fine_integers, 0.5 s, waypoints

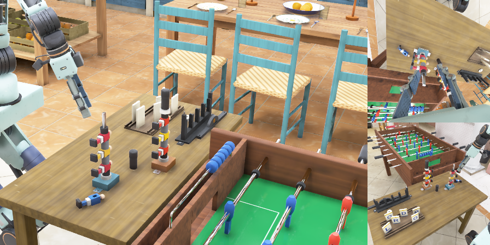R 477 -151 264, 30 18 -94, -48 88 2, 56. Base. Camera 1251 -1414 931, -30 85 -44, 93 36 4
47687,-15123,26374,-6897,27065,1489,5574,0,0,0

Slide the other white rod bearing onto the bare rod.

52264,3677,22936,-6355,30923,124,5575,9,-13,0
